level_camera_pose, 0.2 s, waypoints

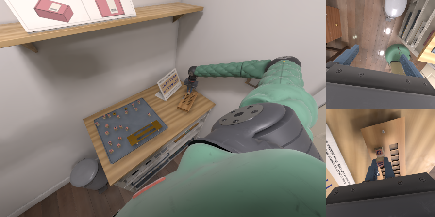R 247 705 811, 0 100 0, 87 0 -49, 18. L -685 497 -29, 0 100 0, 78 0 62, 110. Base. Head -38 49. Camera 782, 0 76 65, 100 0 0
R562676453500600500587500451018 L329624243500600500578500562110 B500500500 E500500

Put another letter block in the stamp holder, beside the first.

R562677453500600500587500451009 E501500
